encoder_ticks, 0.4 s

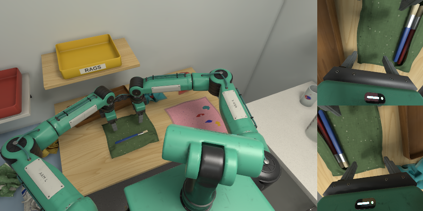R joints 94 19 -99 86 92 -79 -23, 633 -24 54, 5 4 -100, 100 -1 5, 84. L joints 91 31 -95 92 90 -82 -28, 633 113 54, 5 -4 -100, -100 0 -5, 79. Torso joints 627. Base. Camera -68 157 921, 61 -27 -74, -39 -92 1
3116,2265,925,3030,3099,1145,1790,84,3088,2395,965,3098,3067,1114,1725,79,627,0,0,2048

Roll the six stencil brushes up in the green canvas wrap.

3132,2315,939,3193,3083,1171,1907,102,3090,2457,990,3256,3064,1125,1818,102,620,0,0,2048
